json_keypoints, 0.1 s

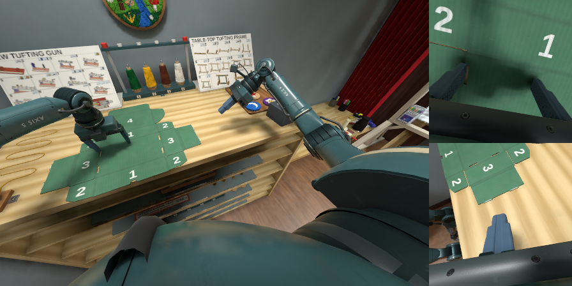R 555 -257 108, 14 72 -68, 98 -21 -2, 0. L 623 182 23, 17 0 -99, 2 -100 0, 100. Base. Camera 104 -32 427, 65 -28 -71, -39 -92 0
{"right": {"points": [537.8, -344.1, 189.3, 544.9, -255.2, 108.4, 564.4, -259.4, 108.0]}, "left": {"points": [602.6, 182.1, 141.7, 623.7, 122.3, 23.4, 621.5, 242.3, 23.3]}, "base": [0.0, 0.0, 0.000]}

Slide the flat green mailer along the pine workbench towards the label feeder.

{"right": {"points": [544.0, -342.3, 177.1, 552.3, -251.3, 98.8, 571.8, -255.7, 98.3]}, "left": {"points": [602.4, 181.8, 128.1, 623.8, 122.0, 9.9, 621.7, 242.0, 9.8]}}
